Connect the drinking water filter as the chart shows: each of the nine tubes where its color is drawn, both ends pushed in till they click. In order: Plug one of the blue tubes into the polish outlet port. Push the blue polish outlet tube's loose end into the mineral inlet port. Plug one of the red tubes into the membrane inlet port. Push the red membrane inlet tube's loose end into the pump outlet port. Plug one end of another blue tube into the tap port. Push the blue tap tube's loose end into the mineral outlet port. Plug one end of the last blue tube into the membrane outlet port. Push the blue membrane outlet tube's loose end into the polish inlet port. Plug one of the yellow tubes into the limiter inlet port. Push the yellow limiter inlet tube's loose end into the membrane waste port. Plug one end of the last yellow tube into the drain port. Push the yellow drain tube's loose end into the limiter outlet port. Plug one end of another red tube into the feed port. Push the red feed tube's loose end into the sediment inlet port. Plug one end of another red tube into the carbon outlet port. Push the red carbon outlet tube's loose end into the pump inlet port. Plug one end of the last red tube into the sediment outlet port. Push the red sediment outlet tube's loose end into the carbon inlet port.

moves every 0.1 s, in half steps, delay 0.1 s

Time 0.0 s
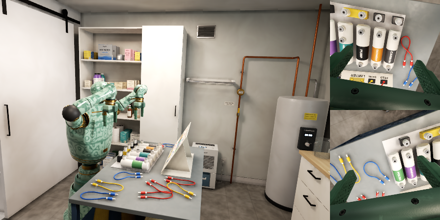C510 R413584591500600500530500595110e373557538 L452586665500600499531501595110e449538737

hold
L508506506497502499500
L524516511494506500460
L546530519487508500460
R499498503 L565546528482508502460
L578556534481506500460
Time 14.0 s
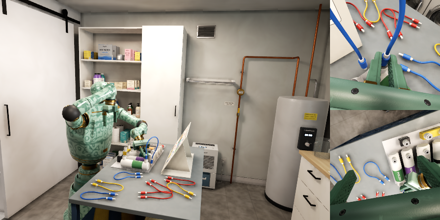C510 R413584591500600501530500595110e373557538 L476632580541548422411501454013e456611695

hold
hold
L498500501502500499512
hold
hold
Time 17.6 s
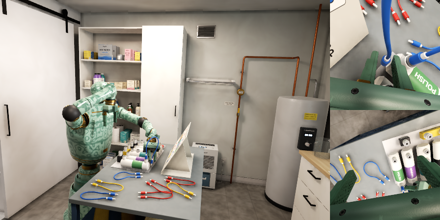C510 R413584591500600501530500595110e373557538 L486640584511564424405484472014e458604695

hold
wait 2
L497484503503494501500
L496468508505490503500
L495454518509484503500
L494448529513478502500
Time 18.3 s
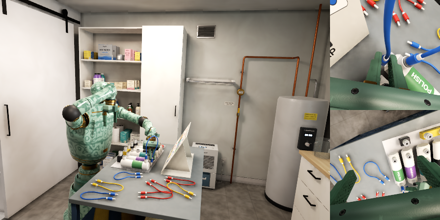C510 R413584591500600501530500595110e373557538 L486636585514566426407483467014e460599696

L497446539516474499500
L500448542515472495500
L497456537511472488500
L492466528505474484500
L486482517503478484500
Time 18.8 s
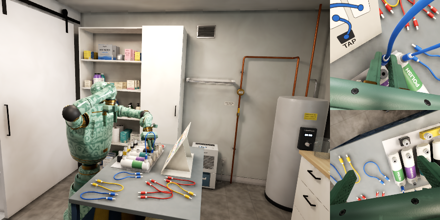C510 R413584591500600501530500595110e373557538 L485624594534572439417493444014e463586700

L488494508503484489500
L490500503500492494500
hold
hold
L500498500
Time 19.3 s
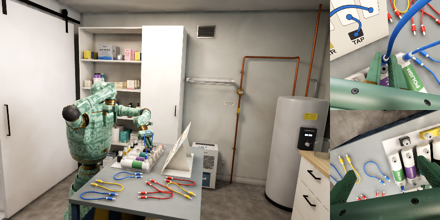C510 R413584591500600501530500595110e373557538 L483622596545570444423499437013e462585699

L497500499
L492506500
L488512502
L486514502
L488516502
